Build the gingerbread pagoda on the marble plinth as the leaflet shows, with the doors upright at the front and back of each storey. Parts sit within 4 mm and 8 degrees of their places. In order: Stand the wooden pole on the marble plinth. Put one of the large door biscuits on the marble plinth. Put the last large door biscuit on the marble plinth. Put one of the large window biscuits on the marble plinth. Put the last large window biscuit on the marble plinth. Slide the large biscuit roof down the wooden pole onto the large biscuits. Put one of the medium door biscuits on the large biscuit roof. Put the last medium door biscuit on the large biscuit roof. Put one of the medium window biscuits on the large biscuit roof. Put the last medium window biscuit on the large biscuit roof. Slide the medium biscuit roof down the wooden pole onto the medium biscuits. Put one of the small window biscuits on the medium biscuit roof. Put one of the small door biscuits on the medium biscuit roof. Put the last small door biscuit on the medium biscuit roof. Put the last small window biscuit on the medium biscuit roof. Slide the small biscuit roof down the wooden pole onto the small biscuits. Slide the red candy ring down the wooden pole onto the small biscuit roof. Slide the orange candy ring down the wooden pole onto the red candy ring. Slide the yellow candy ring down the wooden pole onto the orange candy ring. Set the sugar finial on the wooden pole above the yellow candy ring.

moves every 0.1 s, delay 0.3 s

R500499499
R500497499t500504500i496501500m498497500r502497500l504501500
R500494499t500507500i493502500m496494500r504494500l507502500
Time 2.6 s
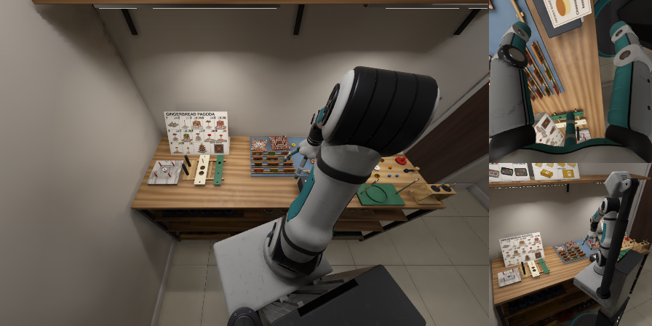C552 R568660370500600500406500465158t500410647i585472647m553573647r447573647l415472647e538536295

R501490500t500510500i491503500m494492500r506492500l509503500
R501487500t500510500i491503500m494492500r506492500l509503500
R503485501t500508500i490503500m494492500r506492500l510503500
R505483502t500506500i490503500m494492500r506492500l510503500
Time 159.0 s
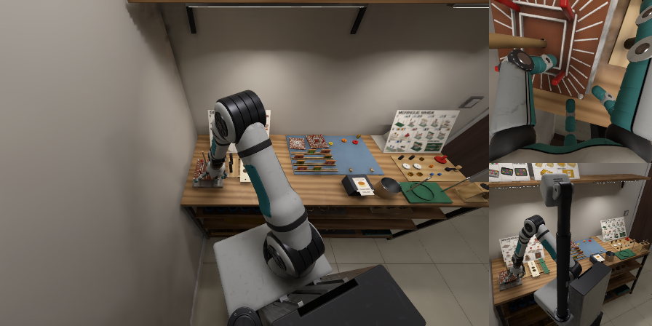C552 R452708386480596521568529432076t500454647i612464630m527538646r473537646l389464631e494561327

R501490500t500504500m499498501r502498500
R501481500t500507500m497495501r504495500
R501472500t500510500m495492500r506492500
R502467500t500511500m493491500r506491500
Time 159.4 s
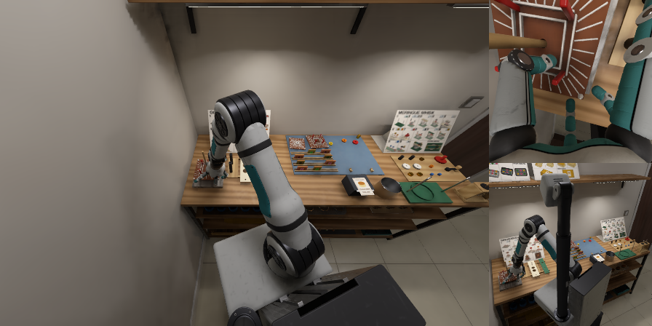C552 R452706386480596521567529432075t500455647i613463629m527538646r473537647l390464632e494560326

R510463498499501500500t500511500m493490500r507491500
R522464496499502499500t500511500m493490500r507490500
R540469497497503499500t500511500m493490500r507490500
R555477500495505498500t500506500m493490500r507490500
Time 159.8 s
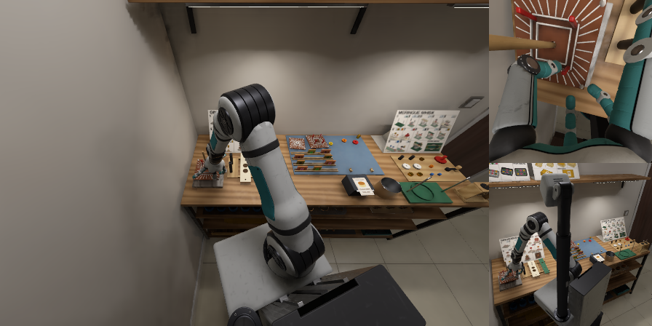C552 R452695386480596521567529432055t500466647i613463629m521529647r479529647l390464632e497555322

R563487504495507498500t500506499m496495499r504495499
R566496507496508498500t500502499
R566503508496509499500t500506498i499500501m497496498r503496498
R565506509496510499500t500501500i500500499m499499500r501499500
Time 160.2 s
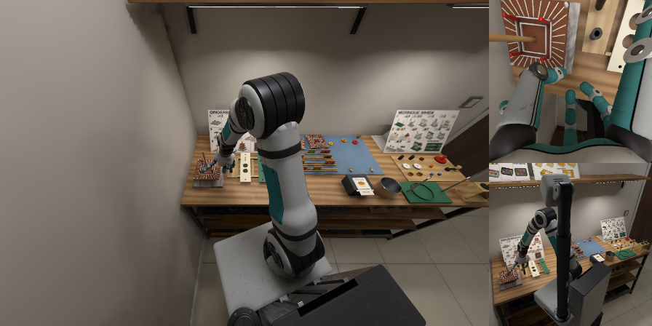C552 R473684386484597517563524426027t500478647i613463629m513517647r488517647l390464632e511545314

R565508509496511499500t500502499i500501500m499498499r501498499
R564510509497512499500t500506497i498501502m496495497r504494497l500500499
R561511509497512500500t500499500i502499498m500500501r500499500l497499497
R558510510498511500500t500503499i501499498m498498499r502497499l498500498
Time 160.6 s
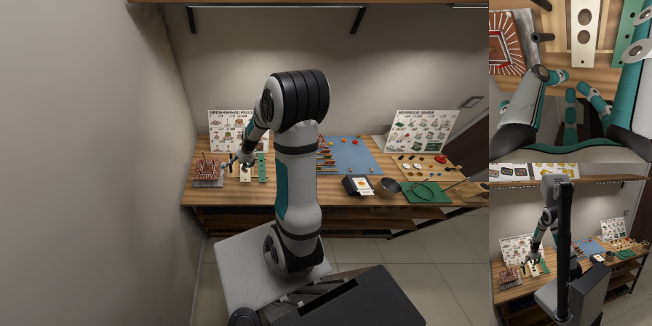C552 R501686389486598514551519416021t500482646i611464631m511515646r489515646l390464632e521545317

R556510510498510500500t500506497i498500501m497495497r503496497l500501500
R554510509498510499500i495502504r504495497l504501503
R552510509498510499500t500495503i505499495m502503502r498503502l495498495
R550510509499509500500i506498495r496506504l495498495
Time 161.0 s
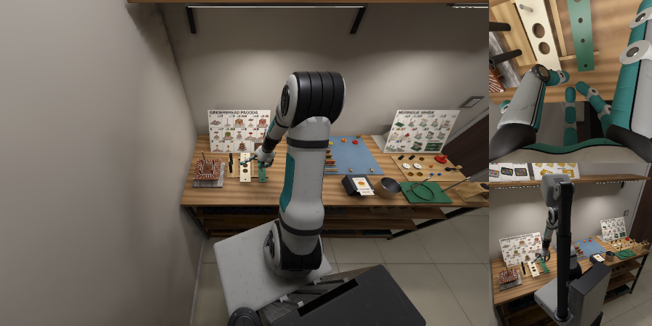C552 R525690394487598512537516408012t500486644i608465634m509512644r492511644l393465634e531548323

R549510508499508500500
R548509507498508500500
R546509508499508500500i504499496
R544509508499507500500i503499497
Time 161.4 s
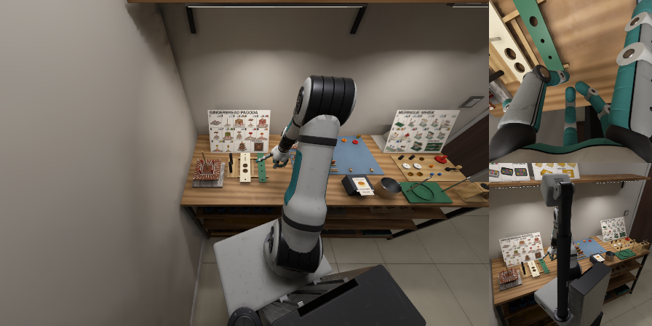C552 R544694397488599511526514404018t500483646i607465634m510514646r490513646l394466635e538552327

R543508507499507501500i503499497
R542508507499507501500
R541508507499506500500
R540508507499505500500i503499497
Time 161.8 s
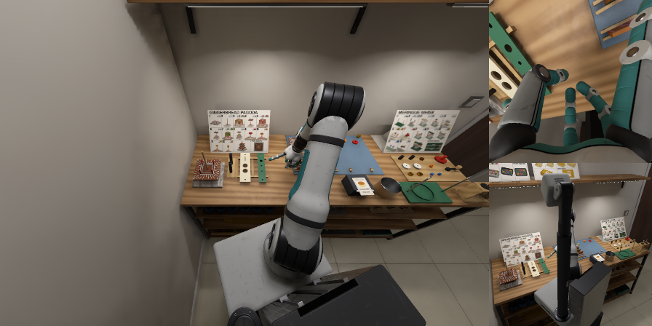C552 R563699401489599510515512402021t500481647i610464632m511515646r489515647l394466635e548558331

R539508507500505500500
R538507506500505500500
R535506506499505500500
R531506505499504501500
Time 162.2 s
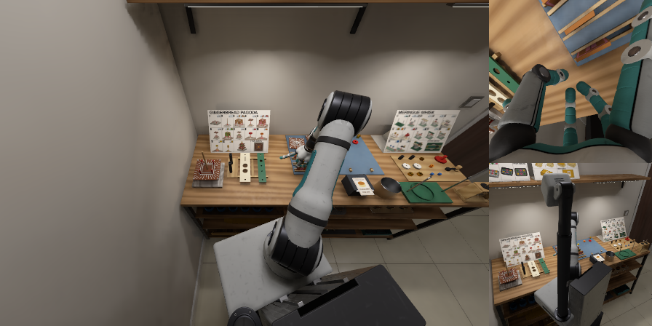C552 R583703405488599509505510401021t500481647i612464630m511515646r489515647l394466635e560567335

R518504503
R506500500
R499498499
hold
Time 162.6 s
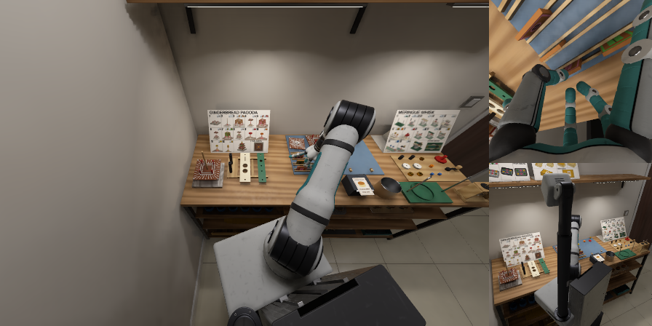C552 R595706407487599509499509400021t500481647i612464630m511515646r489515647l394466635e566574337

hold
hold
R499499499
R498499499
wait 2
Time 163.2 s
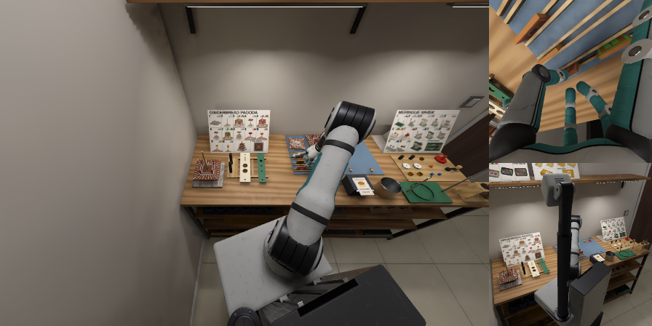C552 R596706407487599509500509400021t500481647i612464630m511515646r489515647l394466635e566574337

hold
R499510498
R499521497500499500500
R499524498
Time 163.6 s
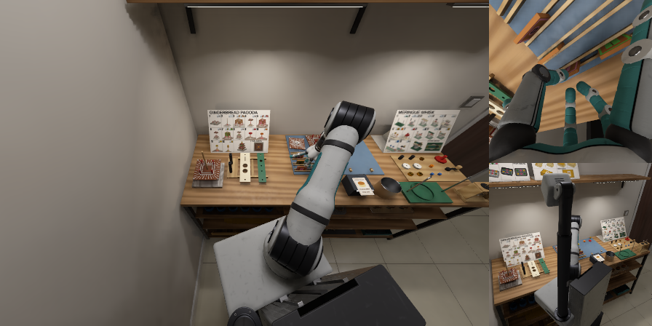C552 R595706407488599509500509400021t500481647i612464630m511515646r489515647l394466635e566574337

R500519499
R499511498
hold
hold
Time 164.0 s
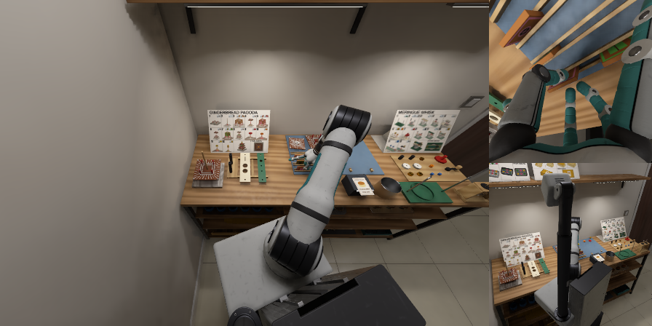C552 R595715407487599508501509400021t500481647i612464630m511515646r489515647l394466635e568579340

hold
R500499499
Rt500503500i501500499m499498500r502497500l493498494
Rt500505500m498497500r503496500
Rt500505500r503496500
Rt500505500m497497500r503495500l497499497
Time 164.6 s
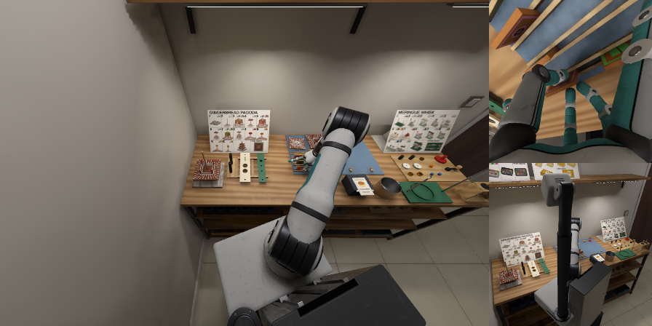C552 R595716407487599509500509400021t500482647i612464630m511515646r489515647l394466635e568580340

Rt500505500m497497500r503495500
Rt500505500m497496500r504495499
Rt500501500m497496500r501499499
Rt500500499m497496500
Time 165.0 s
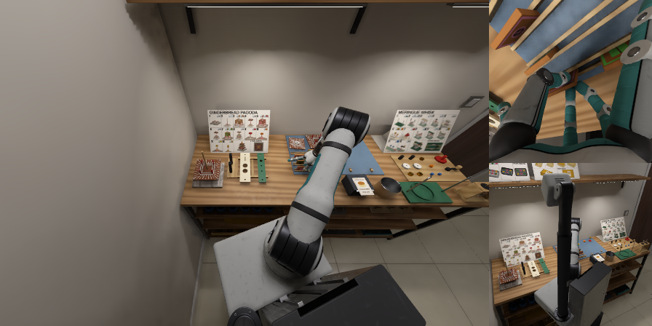C552 R595716407487599509500509400010t500488647i611464631m508511646r492510647l388464630e568580340

Rt500506497m498497498r504495497
Rt500514493i499500500m494492494r508490494l501500500
Rt500520488i496501503m491488489r512485489l504501503
Rt500520487i494502505m489486488r512484488l506502505
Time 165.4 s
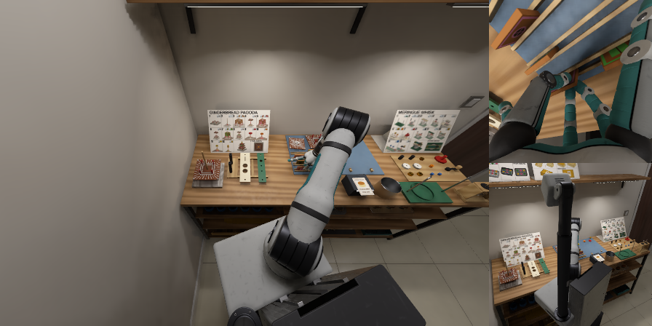C552 R595716407487599509500509400007t500488647i611464631m507509648r493509647l389464631e568580340

Ri495501504l505501504
Ri497501502r511484488l503501502
Rm490486489
hold
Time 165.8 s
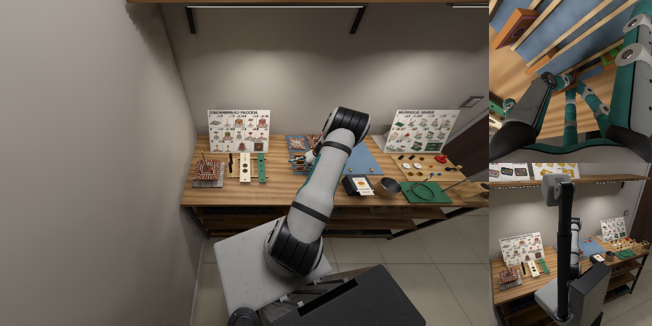C552 R595716407487599509500509400004t500491647i603467638m506509646r494508647l397467638e568580340

Ri496501502l504501502
R499494499i495502503l505502503
R499486499i494502503r511483487l506502503
R499479499501494499500i495502503l505502503
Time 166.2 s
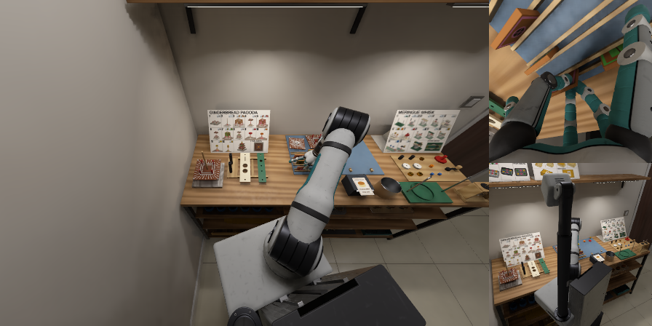C552 R595716407487599509500509400004t500491647i600467639m506509646r494508647l400467639e568580340

R499476498503483498500i495502503l505502503
R498475498504474497500i495502502l505502502
R497475497504470497500
R494476496504469496500
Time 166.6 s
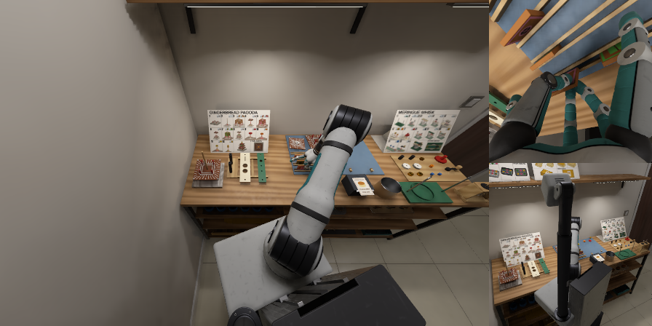C552 R595710407488599509507510401004t500491647i594470643m506508646r494508647l406470643e566575338

R493476496504469496500
R491477495504470497500
R490478494504470497500
R488480492504469497500
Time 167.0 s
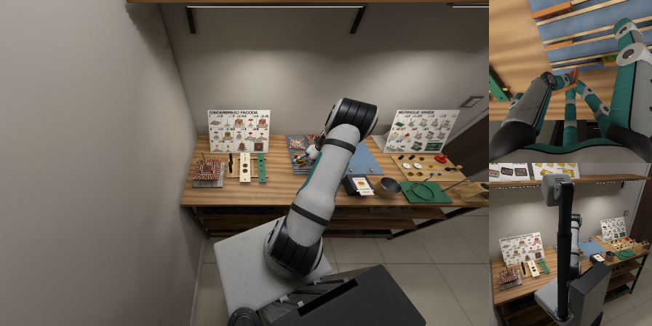C552 R593700406489599510549514414004t500491647i589471645m506508646r494508647l411471645e563568334

R486481491504469496500
R484481490504470496500
R481482490503469497500
R479484489503469497500
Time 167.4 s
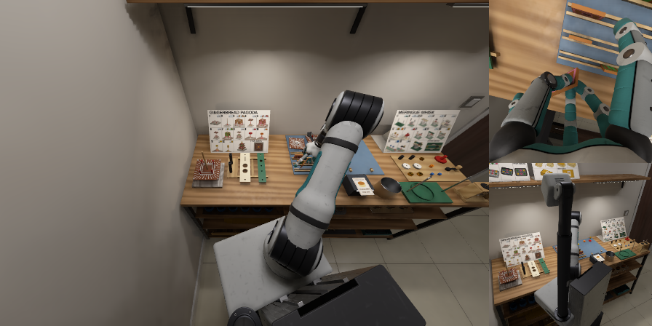C552 R589691404489599511582515445004t500491647i589471645m506508646r494508647l411471645e559560329

R478486487504469497500m490487490r512483487
R475487486504470497500
R473489485503470496500
R471490484503469496500
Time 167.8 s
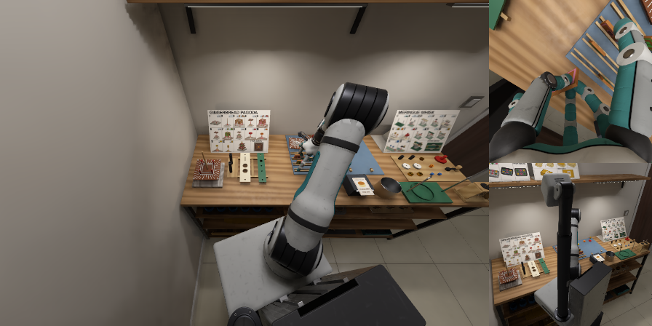C552 R581685400489599511599512488004t500491647i589471645m506508646r494508647l411471645e554553324

R471491484503469497500
R471492484503469497500
R471494484503469497500
R471495484503469497500
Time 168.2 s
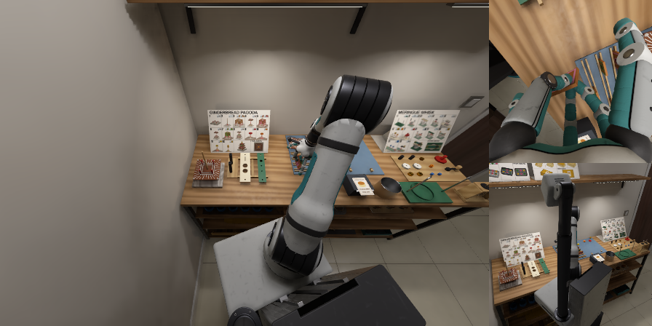C552 R571681395490599512596507528004t500491647i589471645m506508646r494508647l411471645e549549319

R471495485503470497500
R471496485503470497500
R472497485504469498500t501518488r512482486
R472498485504469498500
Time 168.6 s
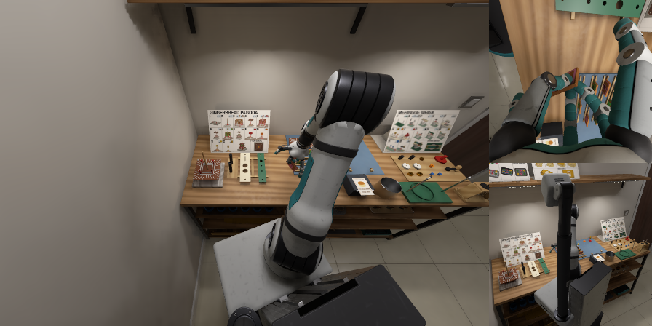C552 R557678387489599511569499572004t500491647i589471645m506508646r494508647l411471645e541543312

R472499485503469497500
R472500486503469497500
R472501486503469497500
R472501486504470498500
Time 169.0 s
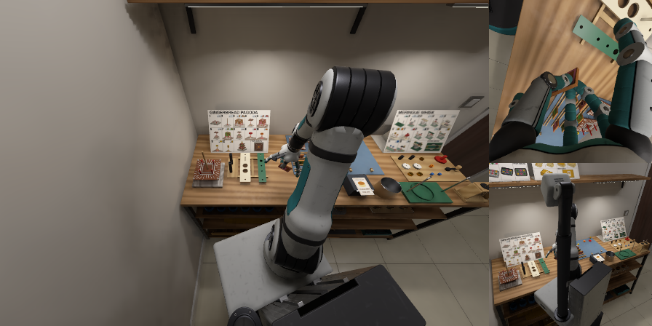C552 R545677382488599512530492595004t500491647i589471645m506508646r494508647l411471645e536540307

R473502486504470498500
R473503486503469497500
R473503487503469497500
R473503488504469498500
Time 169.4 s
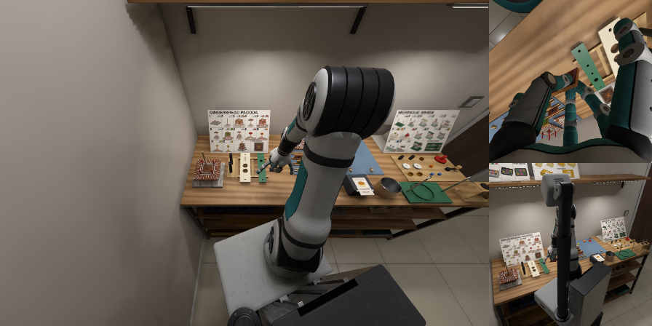C552 R534678377488599511490487599004t500491647i589471645m506508646r494508647l411471645e533539304

R473503488504469498500
R473503489504470498500
R474503489504470498500t501518488m490488491
R474503490504469498500
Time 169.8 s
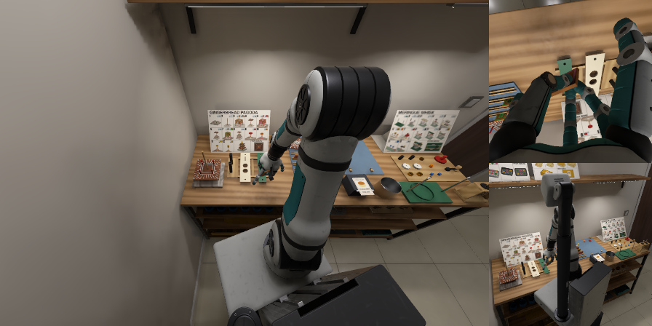C552 R521680371487599511442484580004t500491647i589471645m506508646r494508647l411471645e529538301

R474503490504469498500
R473503491504469498500
R473503492504469499500
R473503493504470499500
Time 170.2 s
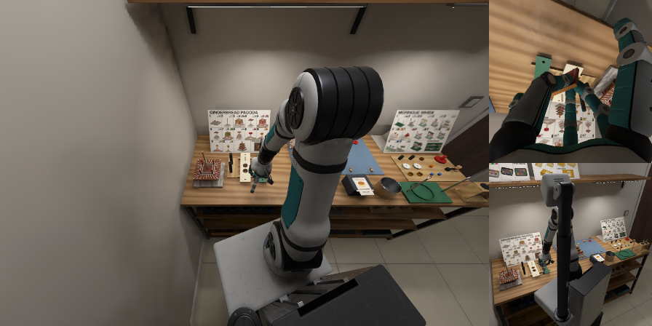C552 R509681367486598510412483545004t500491647i589471645m506509647r494508647l411471645e525537300

R474502493504470498500t501518488r512481485
R474502494504469498500t501518488
R473502495504469499500t501518488
R472503497505470499500t501518488
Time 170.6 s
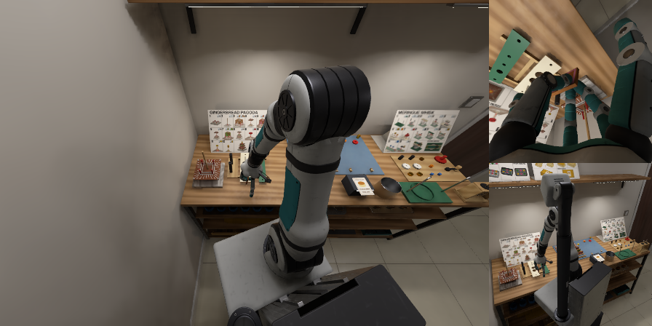C552 R497683363484598509401484501004t500491647i589471645m506509647r494508647l411471645e522538301

R472503498505470499500t501518488
R471502501505469499500t501518488
R470502505505469499500t501518488
R468502510505469499500t501518488
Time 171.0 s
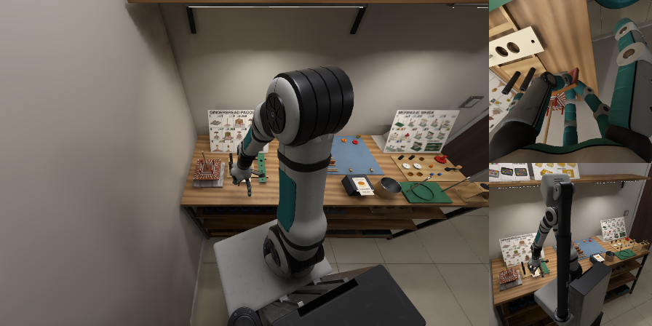C552 R485684362483598508411489456004t500491647i589471645m506508647r494508647l411471645e517539303

R465502515505470499500t501518488
R464501519505471499500t501518488
R465500523505473499500t501518488
R468500525505477500500t502518488
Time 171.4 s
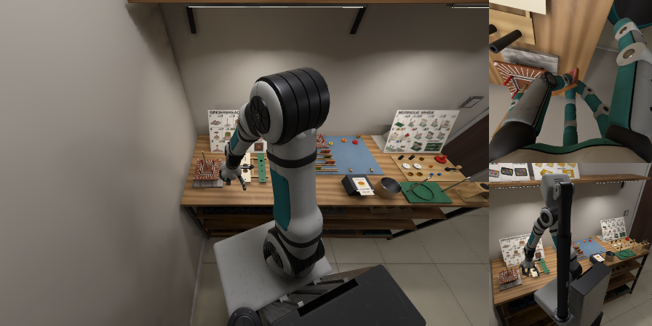C552 R472686365482598507440495420004t500491647i589471645m506508647r494508647l411471645e510542308

R471500525505480500500t502518488
R475499524504483500500t502518488
R477499523503485500500t502518488
R479499523503487500500t502518488m491489491r513481484
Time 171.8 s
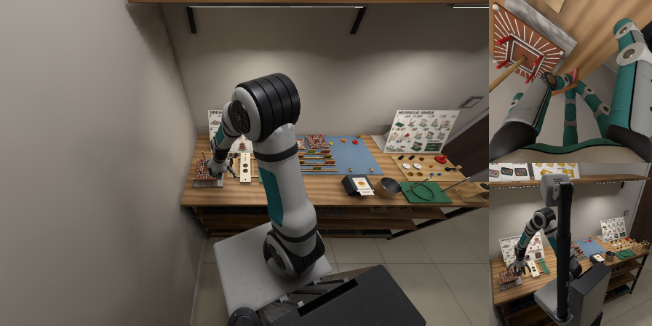C552 R457686375481598507473502404004t500491647i589471645m506508647r494508647l411471645e503548315

R481499521503489500500t502518488
R486499515503493500500t502518488
R494499507502497500500t502518488
Rt502518488
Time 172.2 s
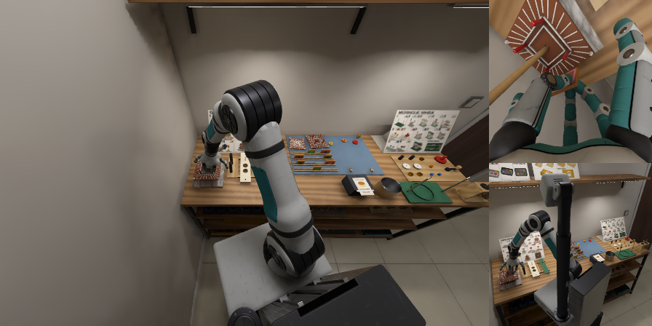C552 R448686384481598507493506400004t500491647i589471645m506508647r494508647l411471645e499552319

Rt502518488
Rt502518488
Rt502518488
R502499500t502518488
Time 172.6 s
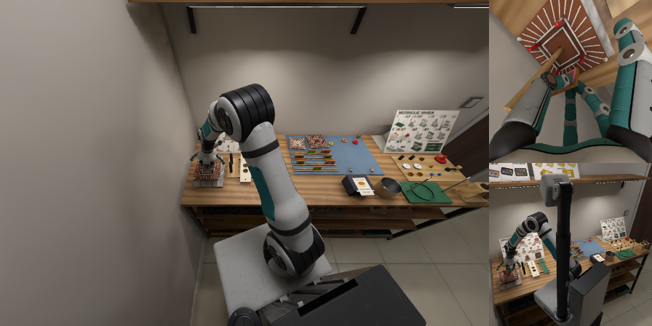C552 R444686388481598508500508400004t500491647i589471645m506508646r494508647l411471645e497555321

R503499500t502518488
Rt502518488
Rt502518488
R502499499t502518488
Rt502518488
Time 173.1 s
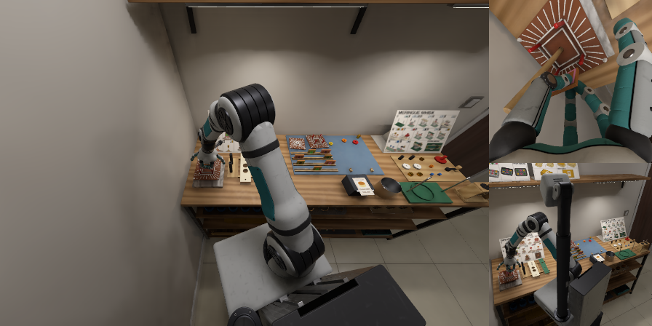C552 R444687388481598508499508400004t500491647i589471645m506508646r494508647l411471645e497555321

Rt502518488
R501501501500499500500t502518488r513480484
R501503502500498501500t502518488m491489492
R502504502t502518488
R502503501t502518488
R501502499t502518489
R501501499t502518489
